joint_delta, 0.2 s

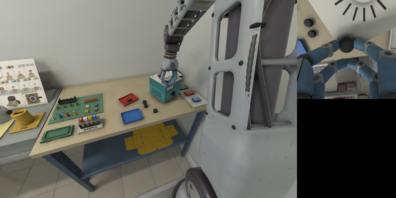R joints 14 21 101 0 59 83, 822 -131 171, 0 0 -100, -14 -99 0, 21, tips 18 -18 146, 18 19 147, -18 6 142, -18 -5 142. Torso joints 319. Base. Head -19 39. Camera 321 162 503, 74 -26 -63, -33 -94 0

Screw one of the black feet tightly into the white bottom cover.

R490501496499502810485t500519492i500473489m500488494r500512494 B500500500
